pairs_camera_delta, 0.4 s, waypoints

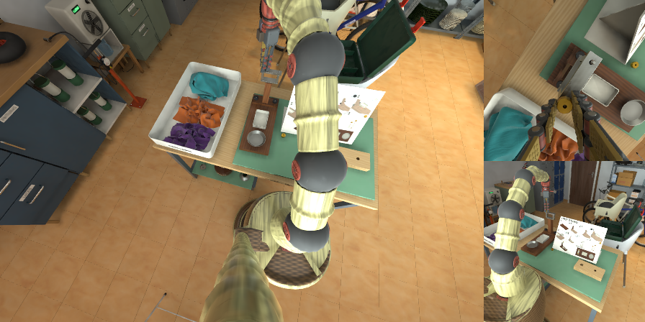R 109 -474 796, 0 36 93, 38 86 -33, 24. Base. Camera 1672, 0 -36 -93

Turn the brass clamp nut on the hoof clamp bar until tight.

position x=+0 y=+0 z=+1 rotation rx=+0.0 ry=+17.3 rz=+45.1 grip=-3 | base forward=+0 left=+0 turn_left=+0.0
